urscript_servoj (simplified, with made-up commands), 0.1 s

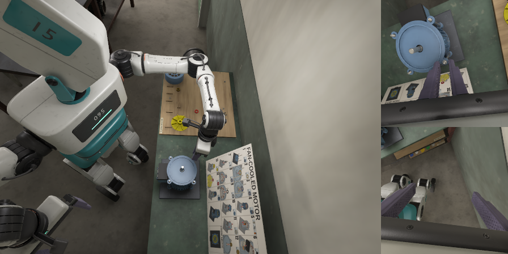R joints -3 122 35 116 -47 99 -139, 309 -315 358, 0 0 -100, 0 -100 0, 128. L joints 93 35 -81 89 100 -94 -104, 491 128 203, -4 -17 -99, -35 93 -14, 19. Torso joints 379. Base. Camera 556 -173 1019, -17 44 -88, 85 51 9
right: servoj([-0.0602, 2.1342, 0.6104, 2.0301, -0.8258, 1.7236, -2.4238])
right: rq_move(0)
left: servoj([1.6248, 0.6061, -1.4156, 1.5587, 1.7429, -1.6405, -1.8130])
left: rq_move(217)
set_torso([0.379])
set_base([0.000, 0.000, 0.0000])

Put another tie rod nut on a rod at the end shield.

right: servoj([-0.0597, 2.1399, 0.6144, 2.0223, -0.8200, 1.7288, -2.4260])
left: servoj([1.6603, 0.6575, -1.4181, 1.5787, 1.7599, -1.6633, -1.7599])
set_torso([0.375])
